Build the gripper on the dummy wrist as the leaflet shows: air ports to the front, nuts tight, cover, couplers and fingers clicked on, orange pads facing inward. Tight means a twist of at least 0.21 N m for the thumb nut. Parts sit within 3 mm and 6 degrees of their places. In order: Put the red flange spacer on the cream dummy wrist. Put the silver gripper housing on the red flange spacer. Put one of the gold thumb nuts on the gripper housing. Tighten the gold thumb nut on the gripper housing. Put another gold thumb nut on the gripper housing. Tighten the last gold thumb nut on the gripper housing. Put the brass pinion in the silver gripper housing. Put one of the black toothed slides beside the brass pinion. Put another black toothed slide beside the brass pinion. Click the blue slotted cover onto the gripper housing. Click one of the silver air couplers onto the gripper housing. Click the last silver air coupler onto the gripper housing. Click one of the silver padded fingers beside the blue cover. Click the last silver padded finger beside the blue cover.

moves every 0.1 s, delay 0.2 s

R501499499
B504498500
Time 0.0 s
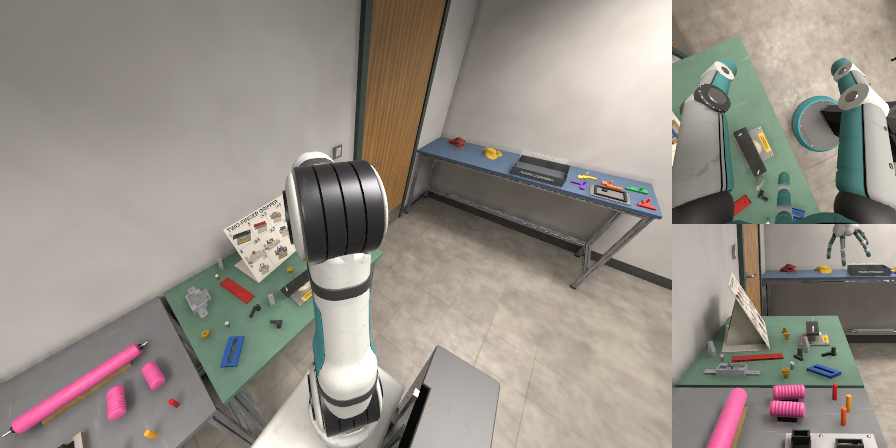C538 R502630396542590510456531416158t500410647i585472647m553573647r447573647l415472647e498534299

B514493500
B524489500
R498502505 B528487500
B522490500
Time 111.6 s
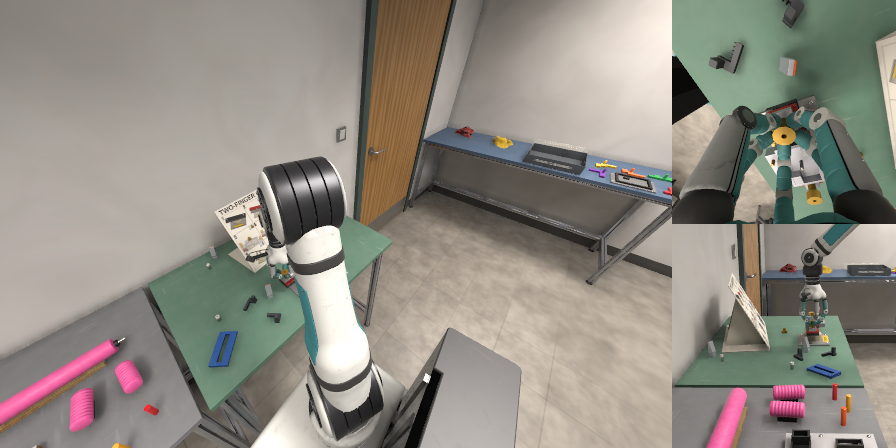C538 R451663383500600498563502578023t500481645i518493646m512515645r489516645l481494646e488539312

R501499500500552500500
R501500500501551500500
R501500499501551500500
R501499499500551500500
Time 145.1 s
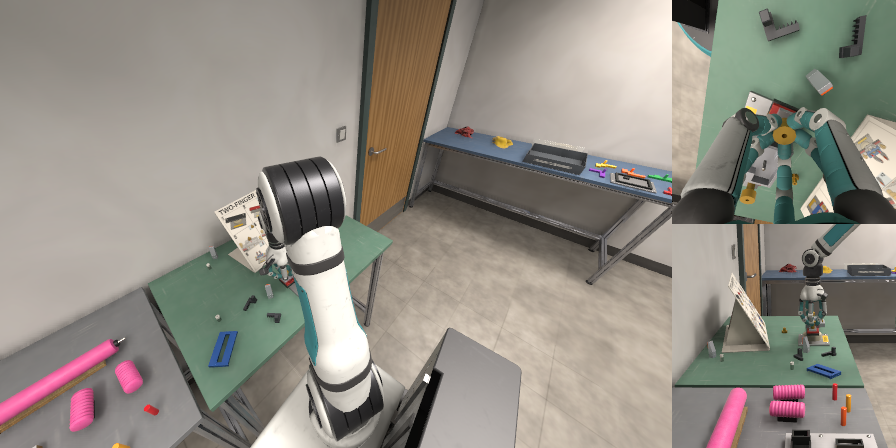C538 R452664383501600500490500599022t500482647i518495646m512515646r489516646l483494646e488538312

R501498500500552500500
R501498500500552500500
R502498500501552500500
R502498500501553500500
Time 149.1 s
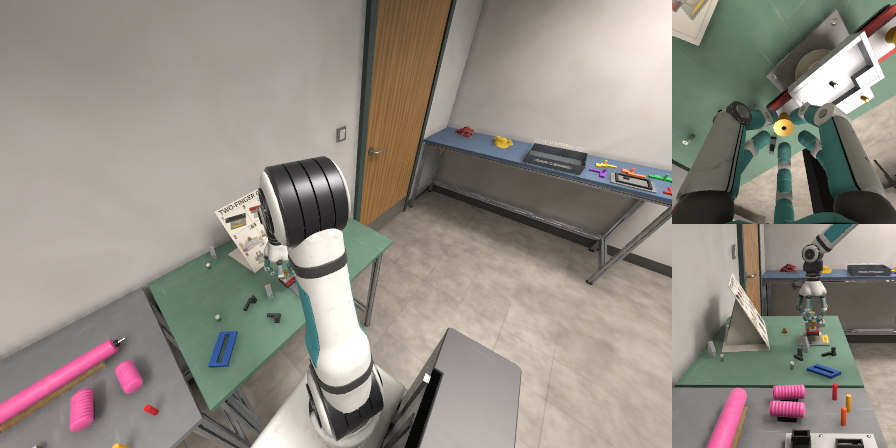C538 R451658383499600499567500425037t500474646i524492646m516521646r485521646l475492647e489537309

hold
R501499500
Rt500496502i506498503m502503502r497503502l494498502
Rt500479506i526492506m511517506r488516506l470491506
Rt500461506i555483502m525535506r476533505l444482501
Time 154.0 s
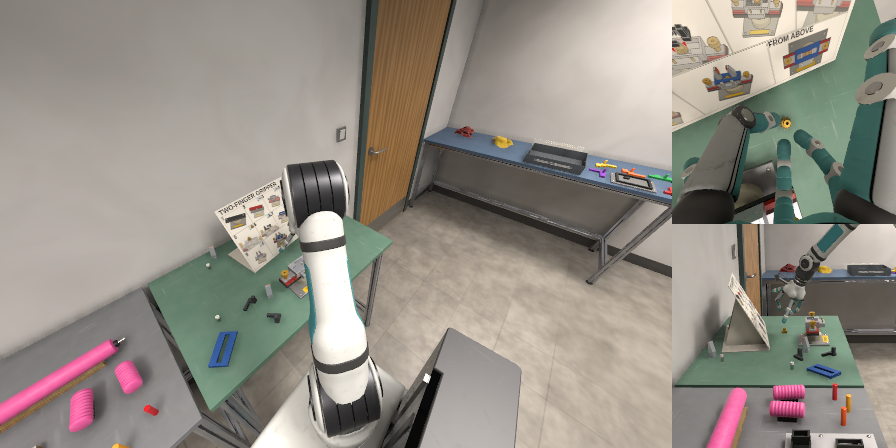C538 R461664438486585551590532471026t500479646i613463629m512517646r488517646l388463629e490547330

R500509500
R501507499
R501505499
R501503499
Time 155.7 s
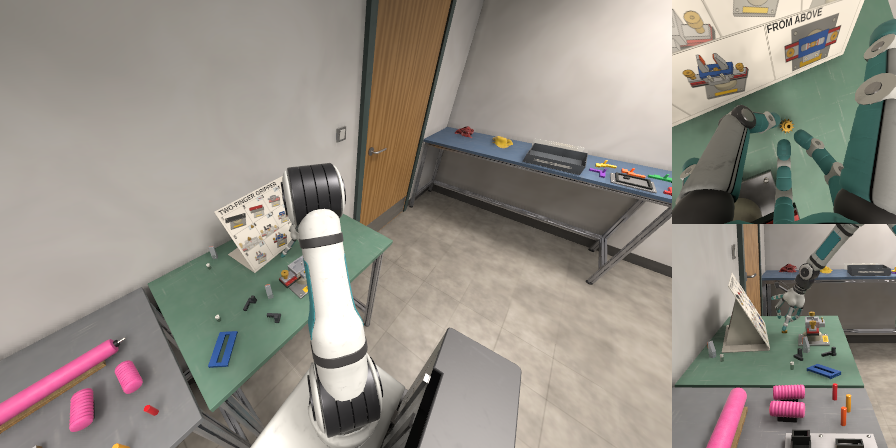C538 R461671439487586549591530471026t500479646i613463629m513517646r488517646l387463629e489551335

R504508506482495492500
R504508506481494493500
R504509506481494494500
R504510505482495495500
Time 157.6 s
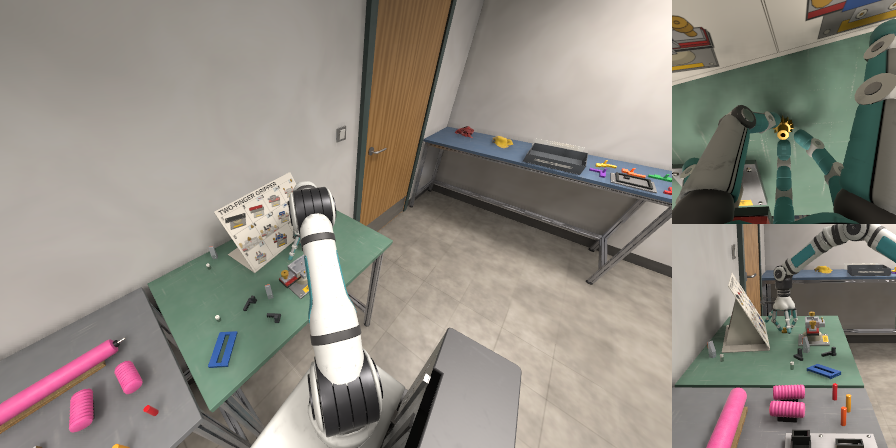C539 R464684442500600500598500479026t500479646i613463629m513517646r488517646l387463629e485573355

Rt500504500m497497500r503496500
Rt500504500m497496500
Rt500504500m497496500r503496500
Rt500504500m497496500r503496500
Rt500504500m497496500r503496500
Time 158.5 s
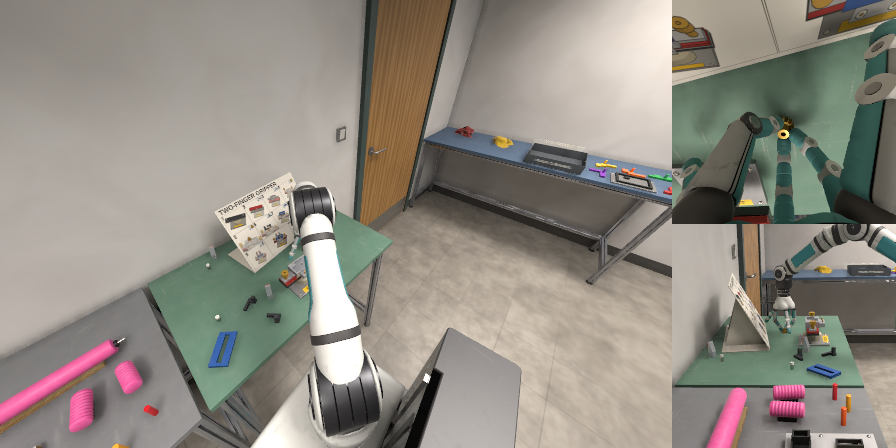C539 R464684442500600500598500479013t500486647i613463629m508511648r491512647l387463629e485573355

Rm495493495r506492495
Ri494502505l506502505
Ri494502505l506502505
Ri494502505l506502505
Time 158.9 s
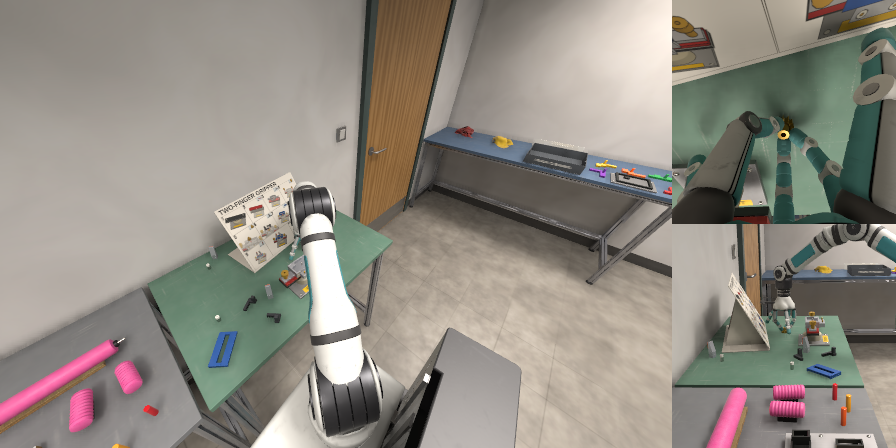C539 R464684442500600500598500479012t500486646i608465633m508512647r491512647l393465634e485573355

Ri494502504l506502504
R500494499t500509495i494502504m495492495l506502504
R500484498501499500500i493502504m494492495l507502504
R501472494503497501500i493502504l507502504
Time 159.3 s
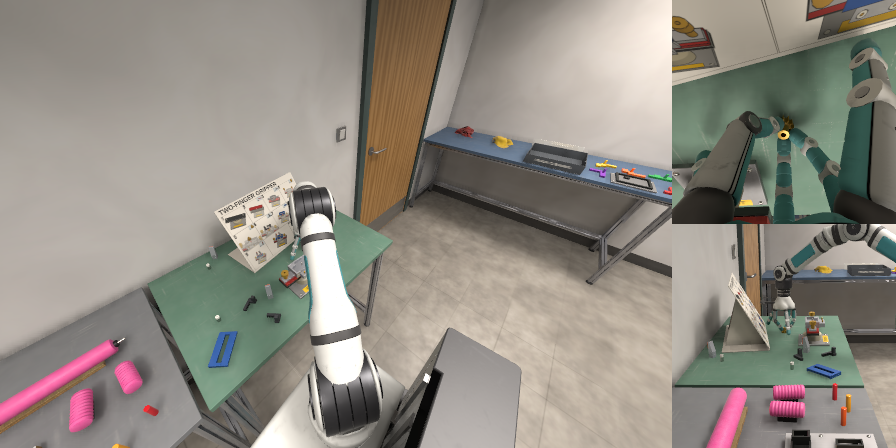C539 R464683442500600500598500479012t500486646i600468639m508512647r491512647l401468640e485573354

R501462489505494501500i493502504l506502503
R501456482508490501500i493502504l505502503
R501454476512486502500r507491494l505502502
R501454470514482501500
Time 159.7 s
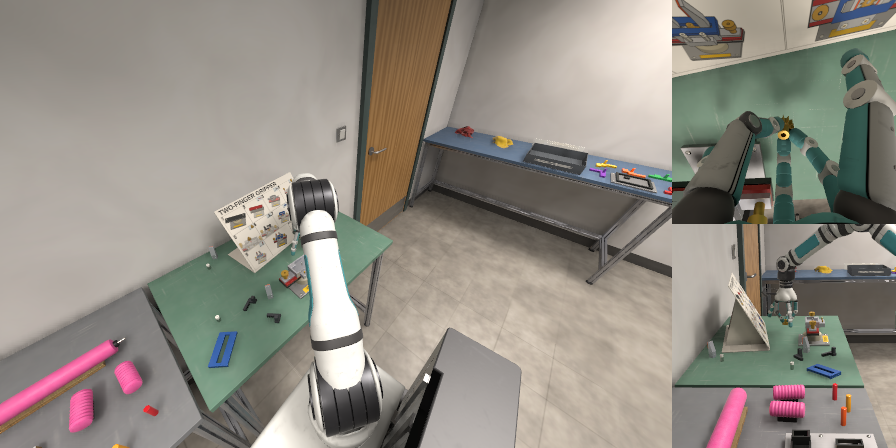C539 R464669438498600507599503488012t500486646i592470644m508512647r491512647l407470643e487561345

R501456466514479499500t500511494m494491494r507490494
R501466460510475497500t500512493m493490493r508489493
R502481452505470495500
R502494450498468492500
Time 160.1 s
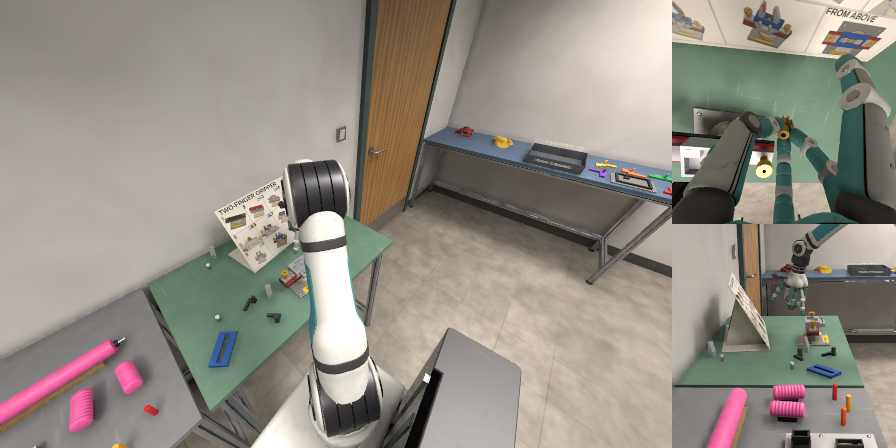C538 R464652425493596526598501520012t500486646i590471645m508512647r491512647l411471645e492542322

R501501453490469491500
R501506460484472491500
R501510468483477492500
R501512478487484495500
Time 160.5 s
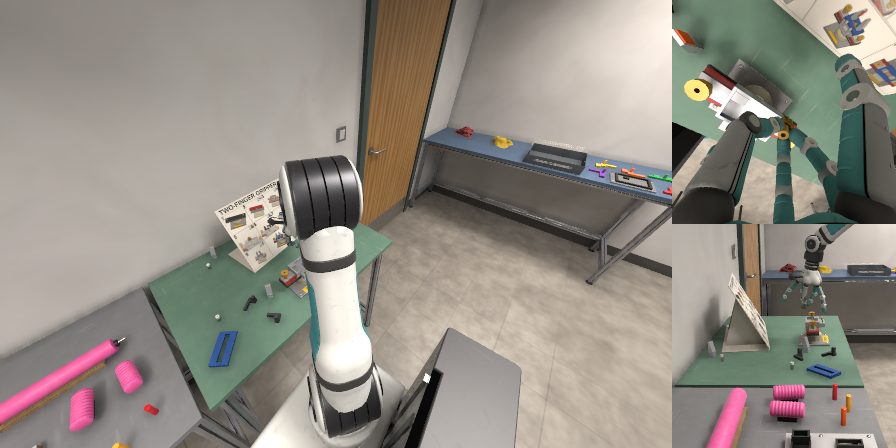C538 R465651404496599512578495562012t500486646i589471645m508512647r491511647l411471645e493538313

R501514489493493497500
R501511496
R500505499499500500500
hold
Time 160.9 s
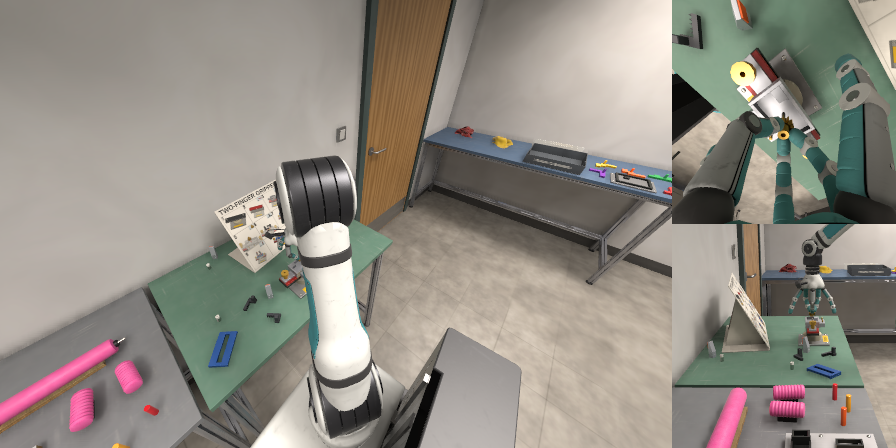C538 R465657398500600500568499573012t500486646i589471645m508512647r491511647l411471645e491539316

R501499500
hold
hold
hold
hold
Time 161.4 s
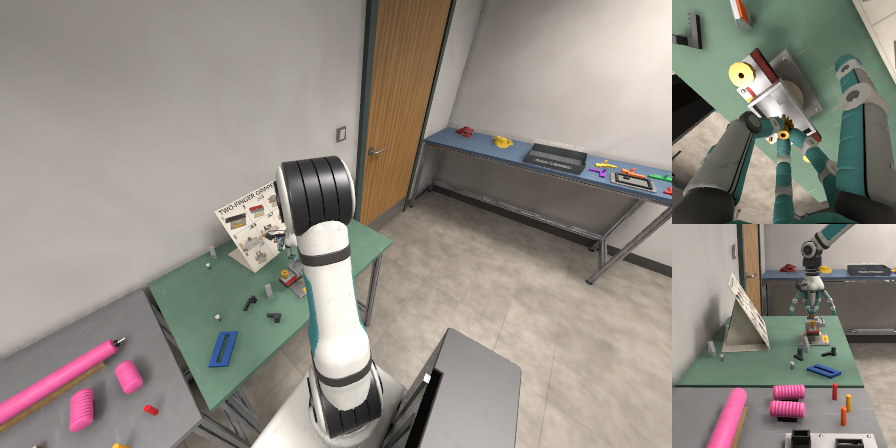C538 R465657398500600500568500573012t500486646i589471645m508512647r491511647l411471645e491540317

R501500500
hold
R501499499
hold
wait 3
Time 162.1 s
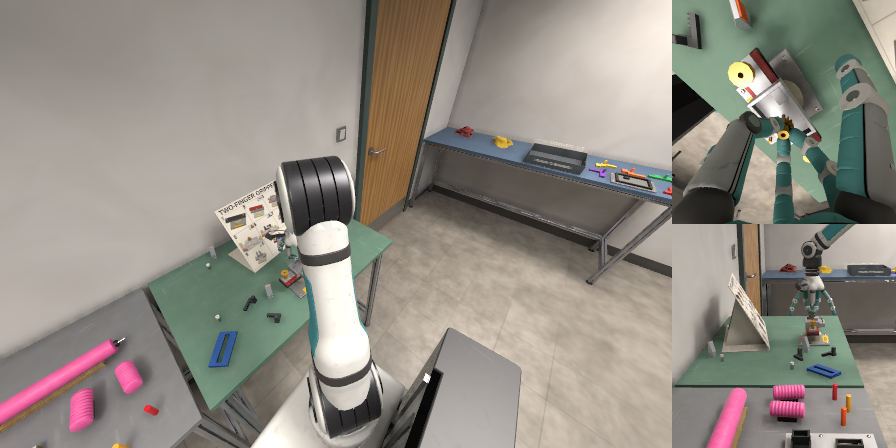C538 R465657398500600500568500573012t500486646i589471645m508512647r491511647l411471645e491540317

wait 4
R501499500500499500500
R501500500501498499500
R501501499501497499500
R500501499501496499500
R501501499501496498500
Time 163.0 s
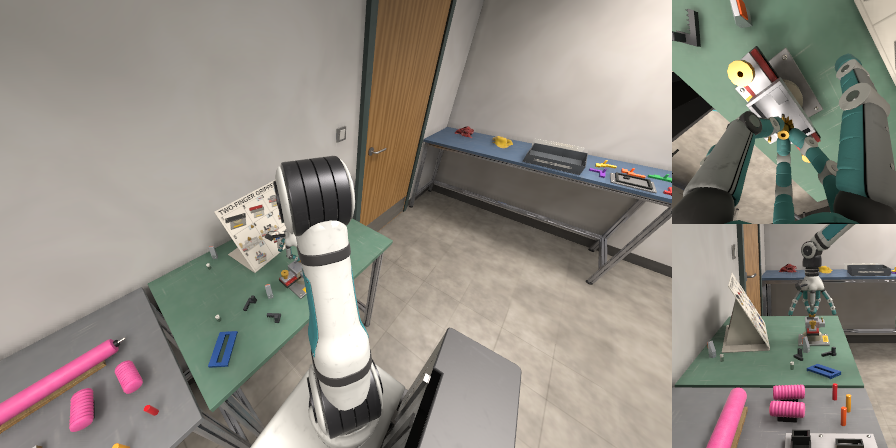C538 R465658398501600501566499575012t500486646i589471645m508512647r491511647l411471645e491540317

R501501499501496498500
R500501499501496499500
R500502500
R501503500
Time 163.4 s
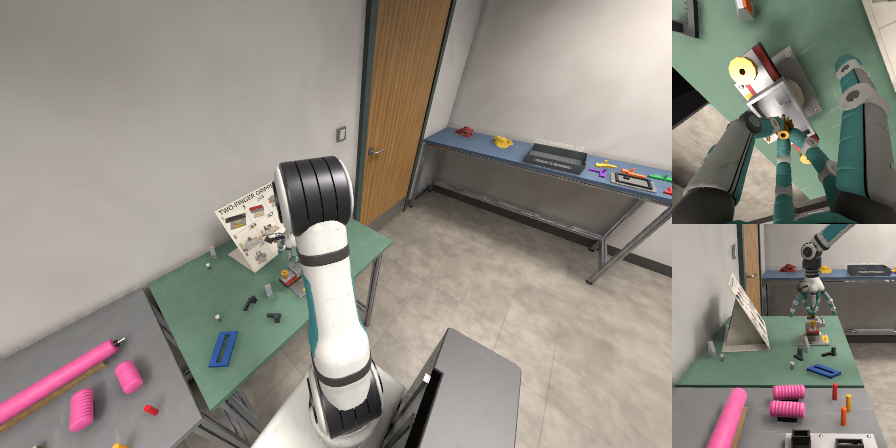C538 R465659398503600502561496579012t500486646i589471645m508512647r491511647l411471645e491540317

R501504499
R501504499
R501505499
R501505499
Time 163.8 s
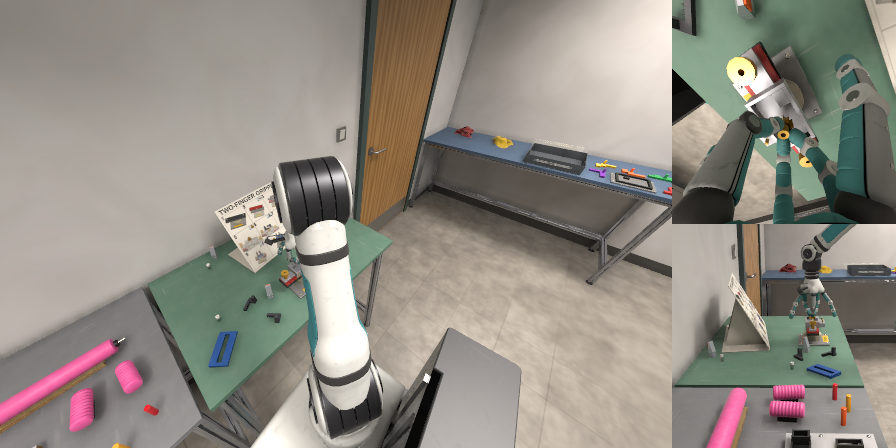C538 R465661398503600502561496579012t500486646i589471645m508511647r491511647l411471645e490540318

R501505499
R501504500
R501504499
R501503499
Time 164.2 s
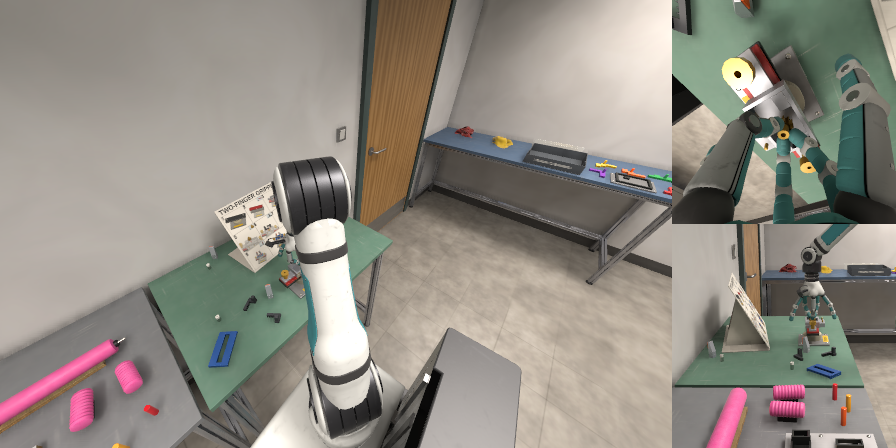C538 R465663398503600502561496579012t500486646i589471645m508511647r491511647l411471645e490541319

R501499499
hold
hold
hold
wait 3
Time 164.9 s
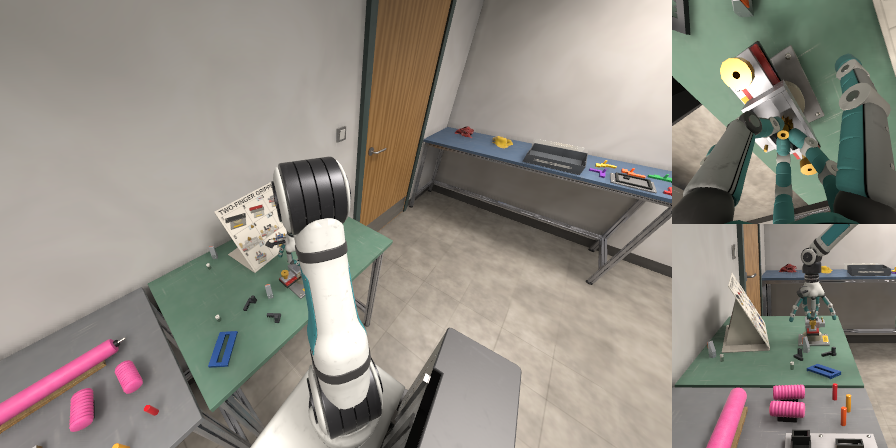C538 R465663398503600502561496579012t500486646i590471645m508511647r491511647l411471645e490541319

Rt500509495i504499498m495492495r507492494l495498498
Rt500502498i513496492m499498498r502498497l488496494
Rt500496500i516495490m503503500r499503499l483494489
Rt500495501i519494487m503504500r498504500l484495489
Rt500494501i513496490m504505500r497505500l488496491
Rt500497500m502503500r498503500l492497494
Rt500499500m501501500r499501500l495498496
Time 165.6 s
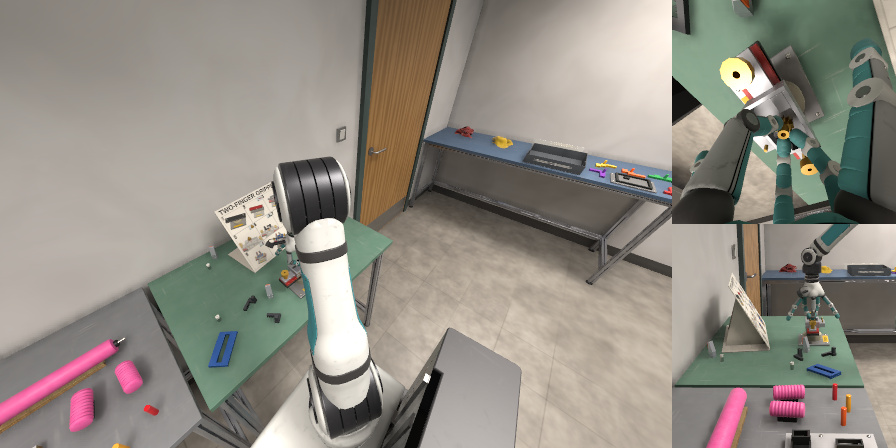C538 R465663398503600502561496579018t500482646i608465634m510514646r490514646l394466635e490541319

Rt500501500
hold
hold
R500490499t500498500m501501500r499501500
R498480497502498501500t500497500m502502500r499502500
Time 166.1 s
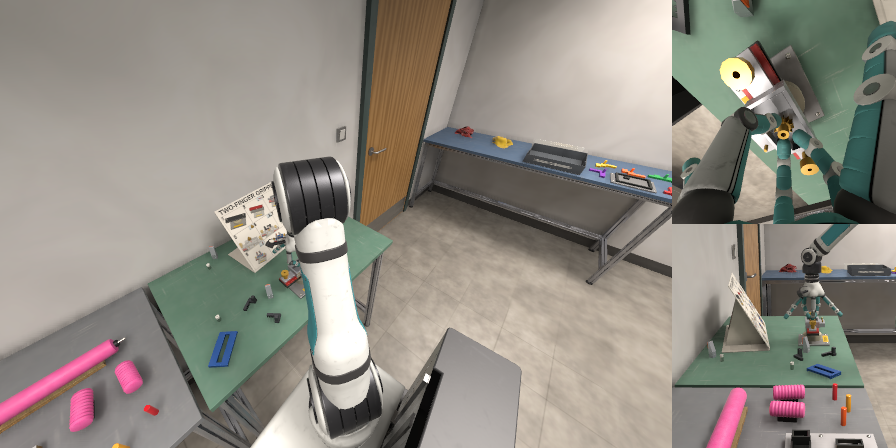C538 R465663398503600502561496579022t500481647i612464630m511516646r489516647l387463629e490541319

R490477489507492503500
R481480481512486505500
R474485476516482507500r499501500
R471490473516480507500
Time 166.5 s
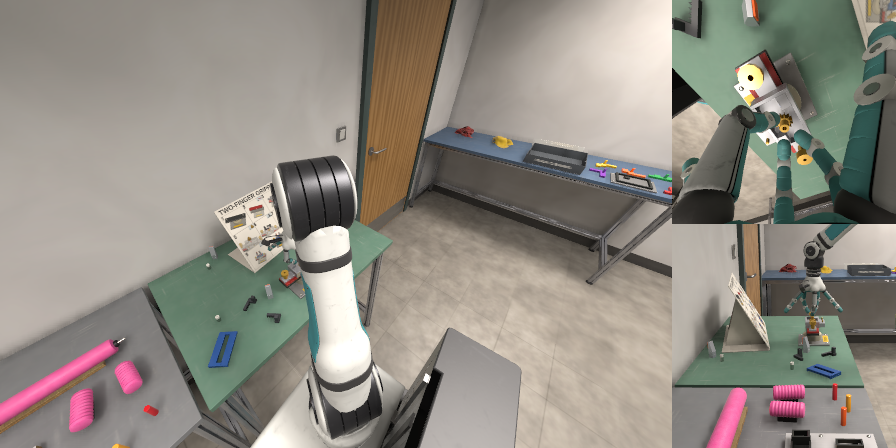C538 R460655394499599512552490585027t500478647i612464630m513517646r488517647l387463629e492536308

R467494470512477505500
R464497469508475502500
R462501469506475500500
R462504469506475500500
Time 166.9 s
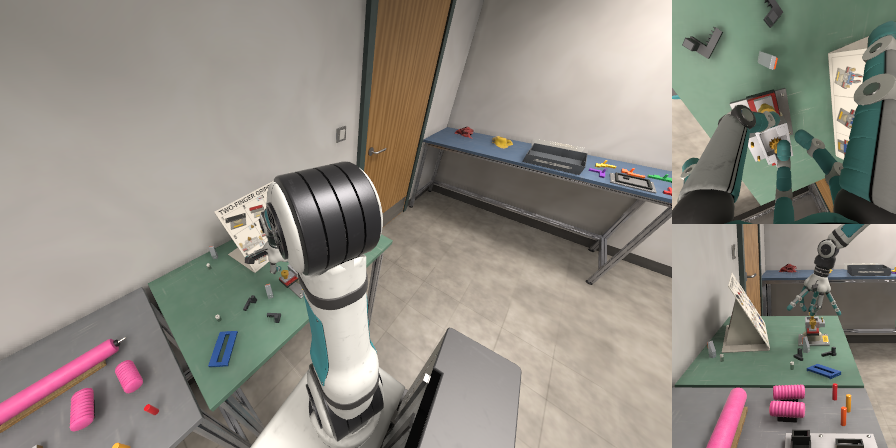C538 R445652383485595528522476594028t500478647i612464630m513518646r487518647l387463629e496533294

R463510469507476501500
R466516471508478501500
R475524478507483502500
R485530486504489502500
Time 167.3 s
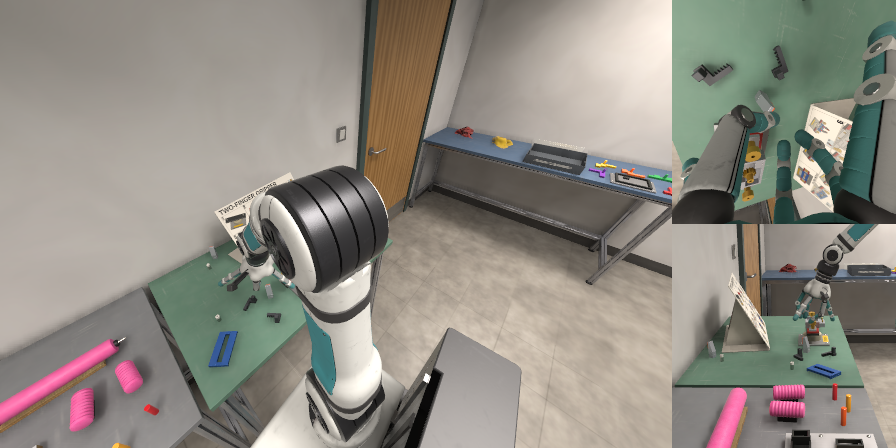C538 R429656370475592531489465593028t500478647i612464630m513518646r487518647l387463629e495533292

R494526494
R499518498
R501508500
hold
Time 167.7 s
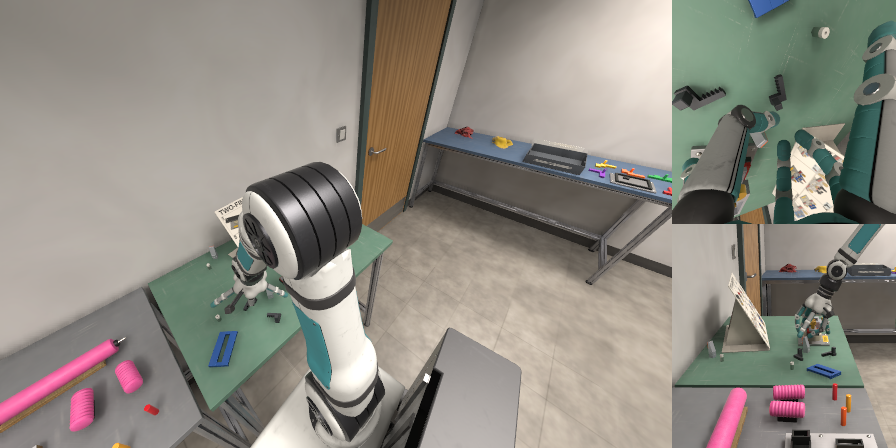C538 R425667366470590532480461590028t500478647i612464630m513518646r487518647l387463629e489534297

hold
hold
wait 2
R500499501
hold
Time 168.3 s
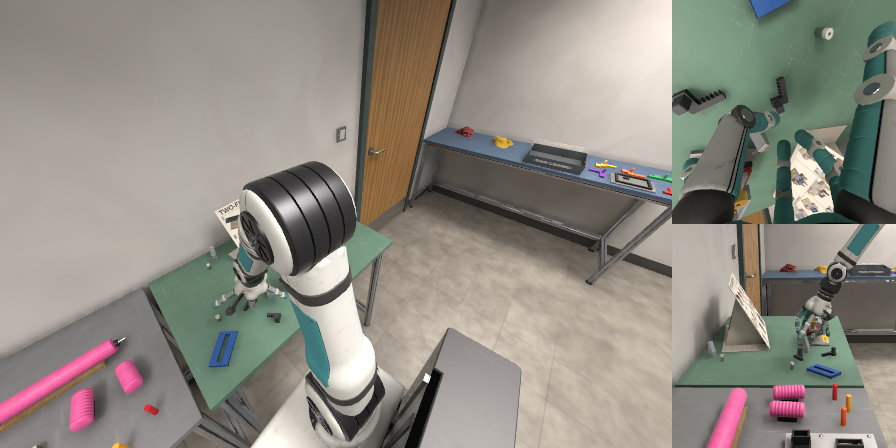C538 R425667366470590532480462590028t500478647i612464630m513518646r487518647l387463629e489534297

R501500500
hold
hold
hold
hold
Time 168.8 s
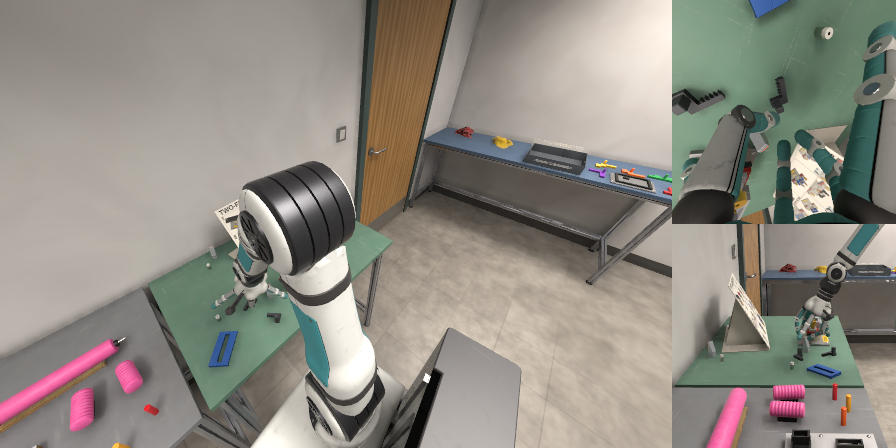C538 R424668366470590532480462590028t500478647i612464630m513518646r487518647l387463629e489534297

hold
R500502502497500497500
R498505504494499494500
R495510506489500490500
R494513507486500487500
R493514508485500486500
R494514508485500486500
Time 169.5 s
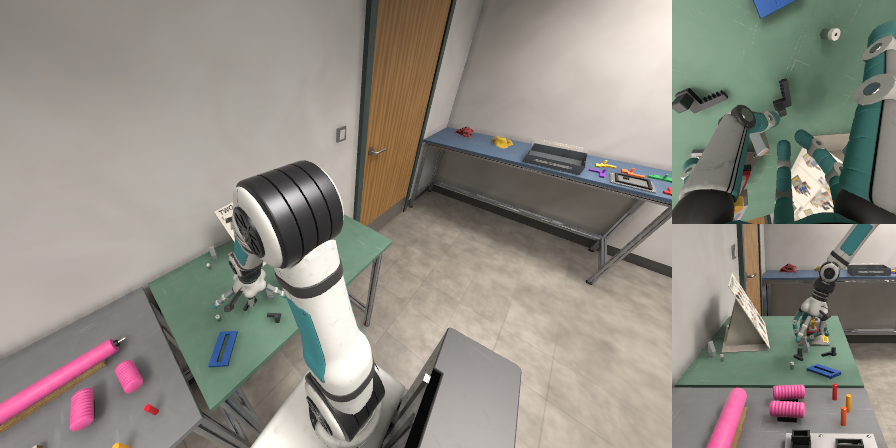C538 R423672368483597518476478595028t500478647i612464630m513518646r487518647l387463629e481538305

R496517506489500489500
R498519504493500494500
R500516501497500497500
R501511500
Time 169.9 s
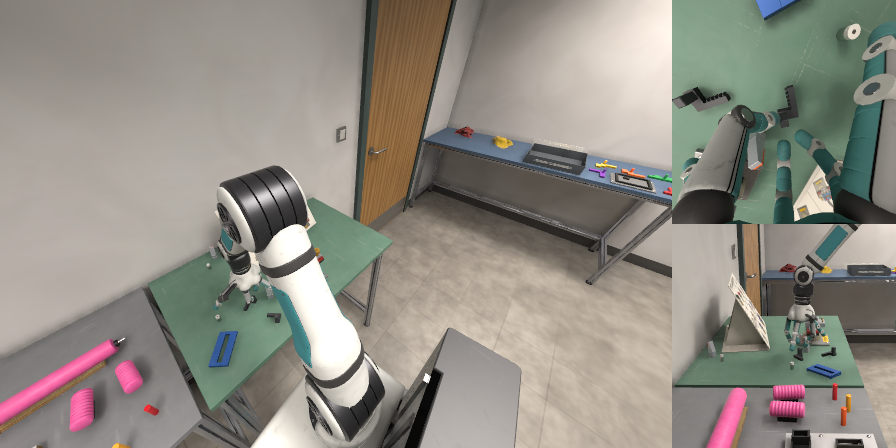C538 R421679370499600502474498597028t500478647i612464630m513518646r487518647l387463629e471545316

R501505499
hold
hold
hold
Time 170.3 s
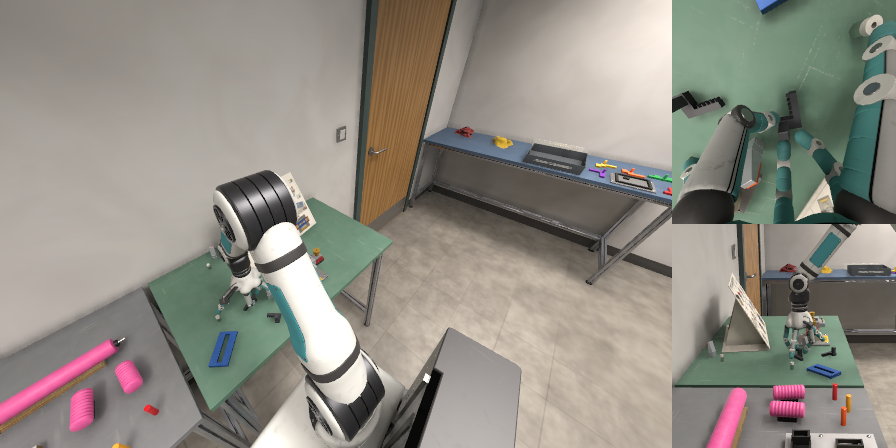C538 R421683370500600500474500597028t500478647i612464630m513518646r487518647l387463629e469547318

Rt500503500m498498500r502497500
Rt500505500m497497500r503496500
Rt500505500m497497500
Rt500505500m497496500r503496500
Rt500505500m497496500r503496500
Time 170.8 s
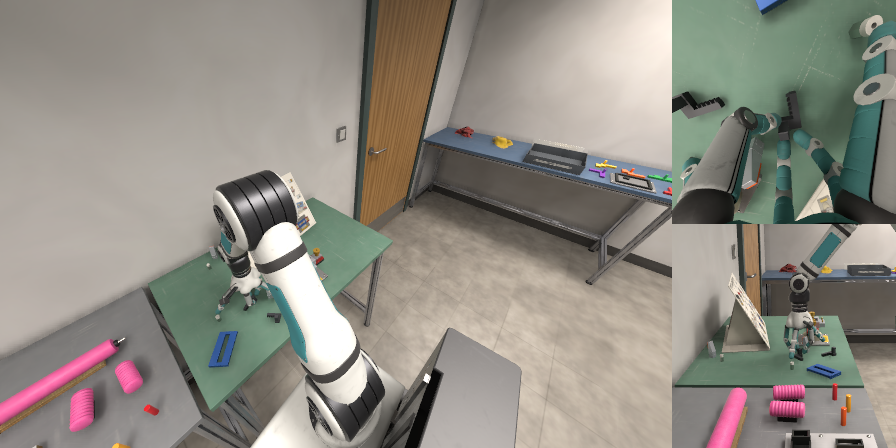C538 R421683370500600501474500597021t500482647i612464630m511515646r489515647l387463629e469547318

Rt500505500m497496500r503496500
Rt500505500m497496500r503496500
Rt500500499m500499500r503495500
R501500500t500504498m498497498r502497498
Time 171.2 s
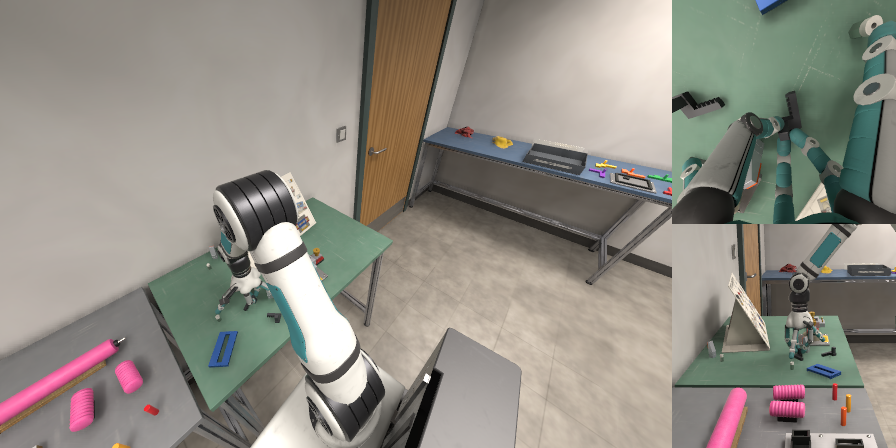C538 R421683370500600501474499597012t500487647i612464630m509512647r492511647l387463629e469547318

Rt500511493i496501503m494492494r506493494l503501502
Rt500514492i494502505m493491493r506492492l506502506
Ri494502505
Ri494502505m494492495r506491494l506502505
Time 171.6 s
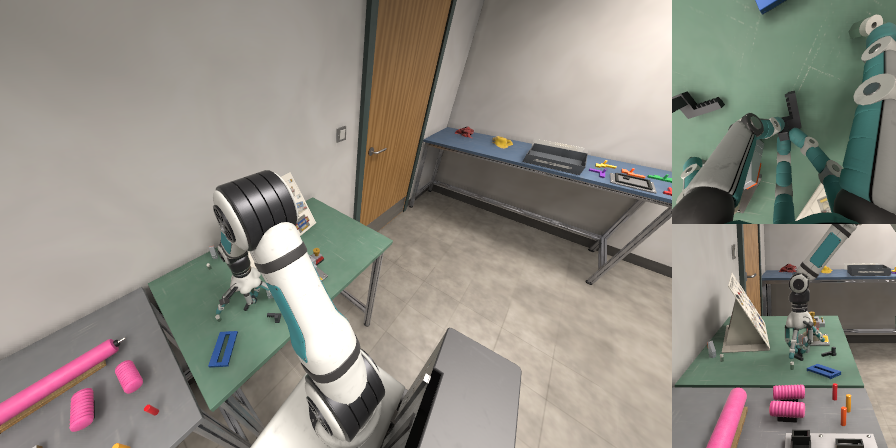C538 R421683370500600501474500597009t500488646i609465632m508511646r493510646l390464631e469547318

Rt500511494i494502505r507491494l506502505
Ri494502504l506502505
Ri494502504l506502504
Ri493502504m493493495r507490494l505502504
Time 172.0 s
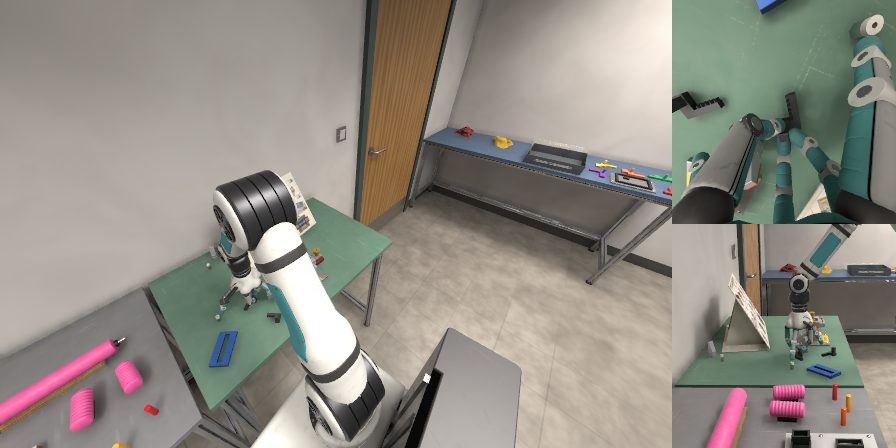C538 R421683370500600501474500597009t500489646i602467638m508510646r492511646l396466637e469547318

R501493500i493502504l503501502
R502484500500500501500i493502504l503501502
R505474503502501502500i493502504l501500500
R511466506504503504500
